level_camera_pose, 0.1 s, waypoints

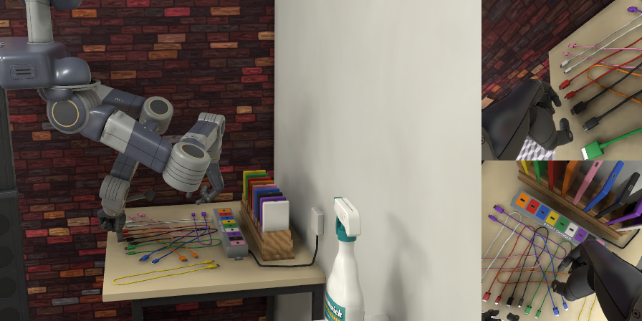R -138 592 1782, -66 74 8, 75 65 16, 10, tips 15 29 125, 15 64 126, 6 44 75, -10 40 66, -21 39 59. L -374 727 1807, -2 100 9, 30 9 -95, 13, tips 18 -27 106, 18 -67 108, 6 -44 75, -10 -40 66, -22 -39 59. Base. Camera 739, 0 26 97, 100 1 0
R465648695434574508575565516010t500500500i500500500m500500500r500500500l500500500 L407682702498600509530509405013t500500500i500500500m500500500r500500500l500500500 B500500500

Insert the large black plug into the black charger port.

R465648695434575509575564516010m500499500l500500501 L406684702497600509531509405013r500500501l501500500 B499499500
